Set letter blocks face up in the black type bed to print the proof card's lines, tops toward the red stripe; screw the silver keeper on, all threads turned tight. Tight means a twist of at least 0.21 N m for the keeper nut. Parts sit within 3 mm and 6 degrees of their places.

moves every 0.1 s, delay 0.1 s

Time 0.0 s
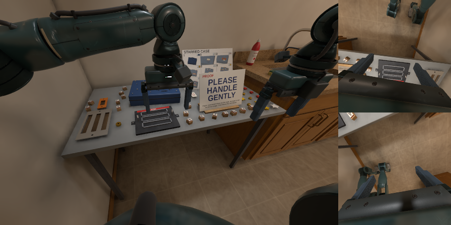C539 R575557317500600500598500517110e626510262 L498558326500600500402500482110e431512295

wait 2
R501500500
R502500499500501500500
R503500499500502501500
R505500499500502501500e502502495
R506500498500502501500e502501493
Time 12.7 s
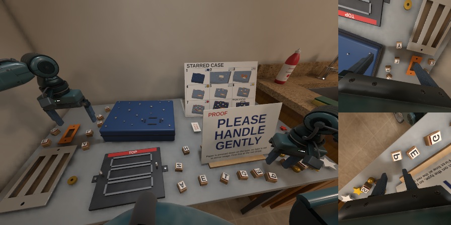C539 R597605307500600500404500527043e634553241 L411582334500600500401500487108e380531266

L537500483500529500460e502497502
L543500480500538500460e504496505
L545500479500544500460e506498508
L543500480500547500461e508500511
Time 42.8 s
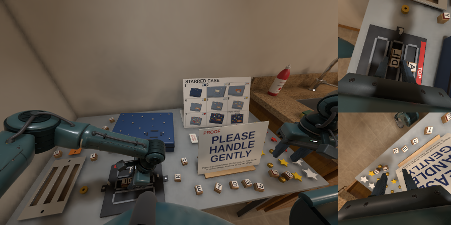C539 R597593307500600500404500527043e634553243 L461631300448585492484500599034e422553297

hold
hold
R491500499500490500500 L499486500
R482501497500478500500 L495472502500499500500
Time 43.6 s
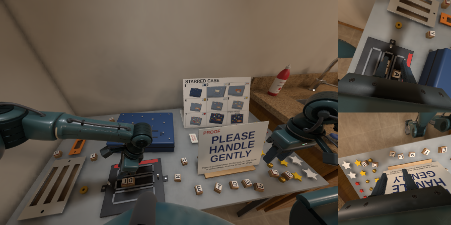C539 R585595305500600500408500462043e634549248 L447617307454587483464499593037e406544291

R478508497500451500500e500493514 L456500522504458492500e460498473
R480510497500450500500 L459502522506456493500e466503474
R482511498500450501500 L461504521508455494500e470505474
R484512498500451501500 L463503522509453494500e473503474
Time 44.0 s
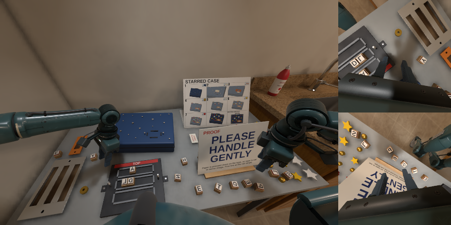C539 R577599303501600500450500413043e634546253 L430618315477593470420499559037e394544282

R486514497500451500500 L464502523510452496500e478502477
R487516498500451500500 L464502524511452498500e481501478
R488518498500451500500 L464502524511452500500e484502480
R490519498500450500500 L464502525510452502500e489501486
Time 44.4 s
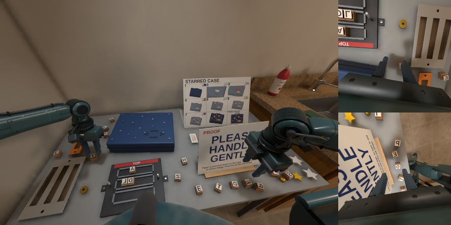C539 R571605302500600500522500402043e633543259 L414619324502598478400500490037e384545272

R491520499500450500500 L463502525510452504500e492500490
R493521500500451500500 L461501525509451506500
R494524499500452500500 L459501524508452507500
R495525499500455500500 L457502523506452508500
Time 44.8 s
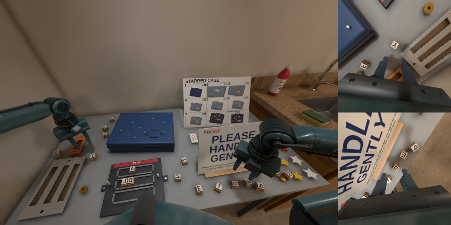C539 R568614302500600500583500444043e632541266 L397619335504600495433499426037e380545267

R497524499500462500500 L454503519504453510500
R499522500500469500500e498499506 L452503514503455510500e506499509
R499518500500481500500 L451504501502457510500e503498504
R499513500500491500500e498509504 L452505488500460509500e501499500
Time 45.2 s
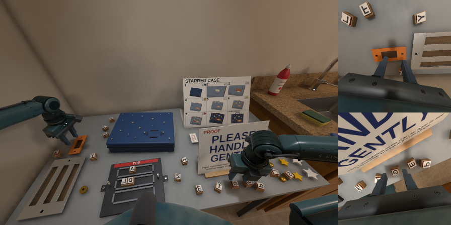C539 R566624301500600500600500493043e630540271 L376620342491600500497500400037e381545269

R500507499e501514497 L460508478499468507500e495501492
R502503499e501507496 L471508476499476506500
R500499501500500500500 L483509483499486504500
L491513491499494502500
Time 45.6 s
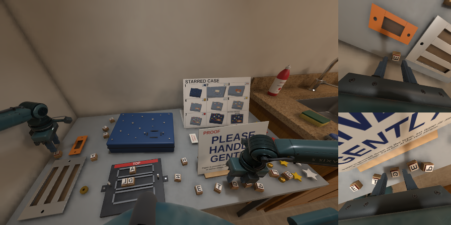C539 R566627301500600500600500498043e629543272 L361624332482598493540500408037e380546266

L498508497499498500500
L500503499
hold
hold
R500502496
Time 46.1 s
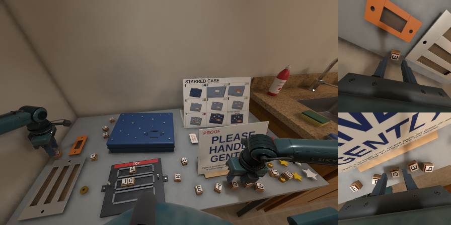C539 R566627301500600500600500498043e629543273 L359627331482598491543500410037e380548266

R500504492500501501500
R500505494
R500505498
R500509500
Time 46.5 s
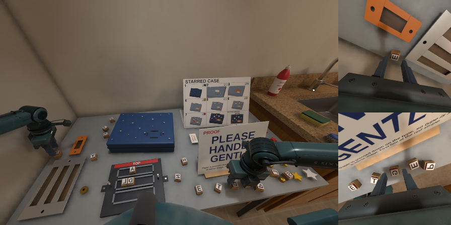C539 R566629299499600500600501497043e630544271 L359627331482598491543500410037e379548266

R500512500
R501511500
R500508500
R500504500
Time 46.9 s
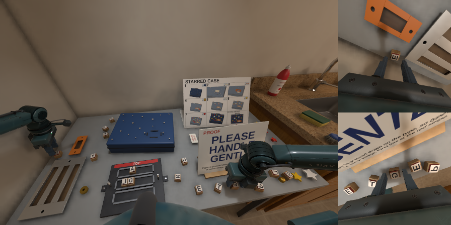C539 R566633299499600500600501497043e629544273 L359627331482598491543500410037e380548266

hold
hold
R500500500500500500460
R500500500500500500460
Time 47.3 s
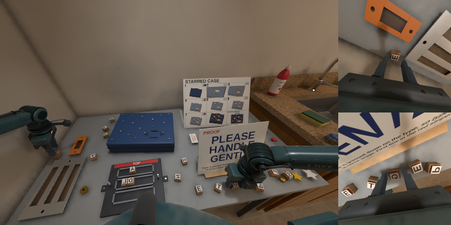C539 R566634299499600500600501497042e629545274 L359627331482598491543500410037e380548266

R500500500500500500462
hold
hold
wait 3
R500487500
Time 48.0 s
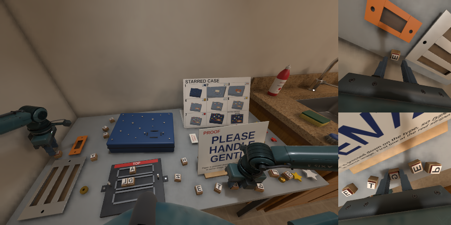C539 R566634299499600500600501497027e629545274 L359627331482598491543500410037e380548266

R496475500500502500500
R478471499500509500500
R458474497500516500500
R445482497500522500500
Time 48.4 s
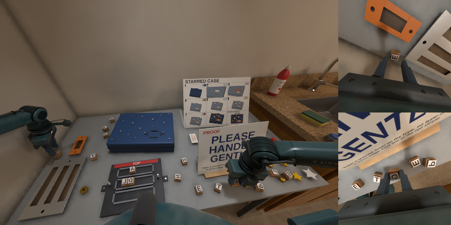C539 R562626299499600500600501491027e628544274 L359627331482598491543500410037e379548266

R440490496500527500500 L500500501
R438495495500530500500
R439497495500532501500e442509554
R439499495500533501500e439512545
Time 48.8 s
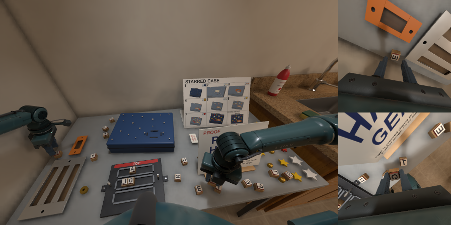C539 R538620297501600500589500455027e610545300 L359627331482598491543500410037e380548266

R440500495500533501500e437513536
R440500495500533501500
R439500495500532501500
R441501495500528501500
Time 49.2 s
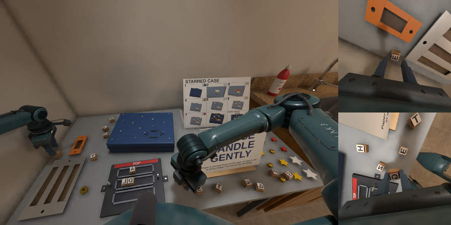C539 R509620294500600500552500415027e575553318 L359627331482598491543500410037e380548266

R444501495500524501500
R453502496500519501500
R463503497500513501500
R477506499501507500500
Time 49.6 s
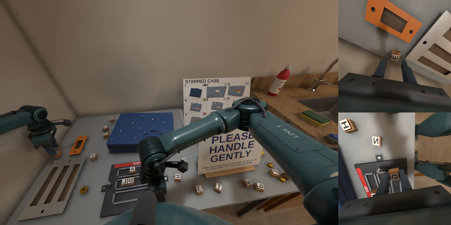C539 R488620292500600500524500403027e557557320 L359627331482598491543500410037e380548266

R489508500501503500500
R497507500
hold
hold
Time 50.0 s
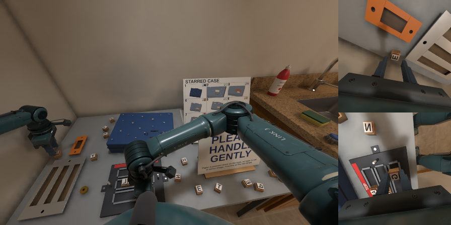C539 R482623291500600501517501402027e551559319 L359627331482598491543500410037e380548266

hold
hold
R502504501
R503508501500501500500
R502511501
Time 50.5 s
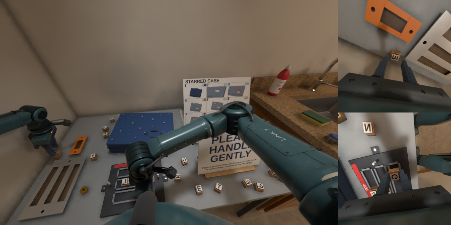C539 R482625291500600501517501401027e551560319 L359627331482598491543500410037e380548266

R501512500
R501512500
R501510500
R500507500
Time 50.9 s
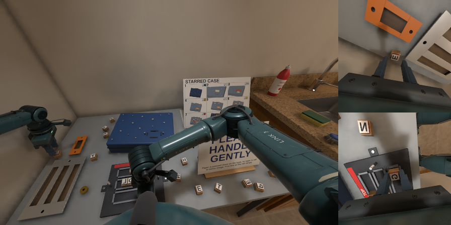C539 R483629292500600501517501401027e552562318 L359627331482598491543500410037e380548266

R500505500
R500504500
R500503500
hold
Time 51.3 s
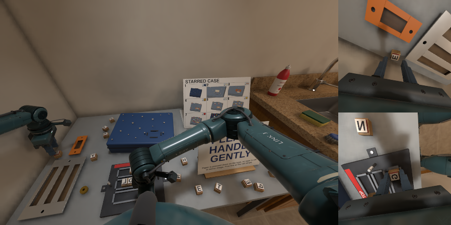C539 R483631292500600500517500401027e552563318 L359627331482598491543500410037e380548266

hold
R500501500
R500501500500500500510
R500500500500500500508
hold
R500500500
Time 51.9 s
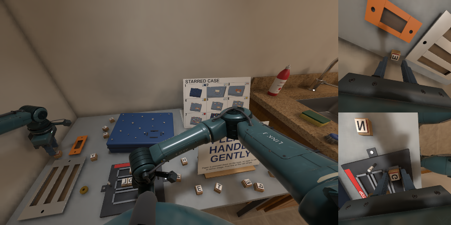C539 R483631292500600500517500401035e552563318 L359627331482598491543500410037e380548266

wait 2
R503488500
R509478500
R528480502
R547488503500500500507
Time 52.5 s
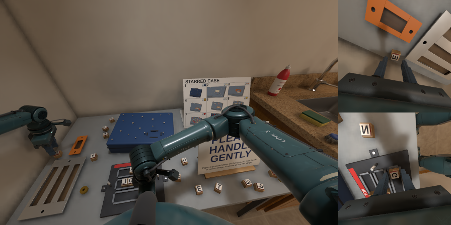C539 R486625292500600501517501401035e558560319 L359627331482598491543500410037e380548266

R558494503
R560498504e562486490
R559500504e562488483
R555501503e559489478
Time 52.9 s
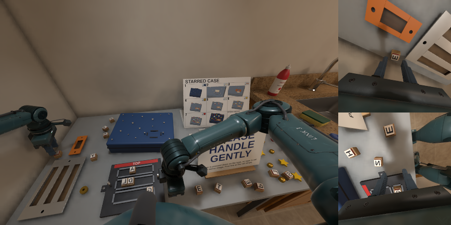C539 R507623293499600501517501401042e578556317 L359627331482598491543500410037e380548266

R547503502
R537504502
R522507501
R510510500
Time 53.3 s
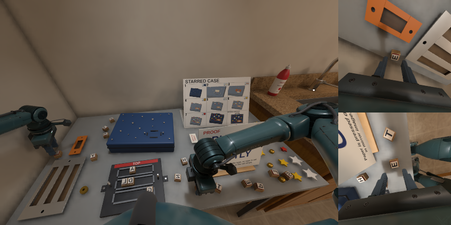C539 R528624295499600500517501401042e600552307 L359627331482598491543500410037e380548266

R503507500
R501503500
hold
hold
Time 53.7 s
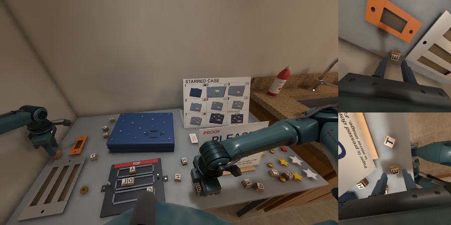C539 R530627295500600500517500401042e603553306 L359627331482598491543500410037e380548266

hold
R500505500
R500510499
R500513499
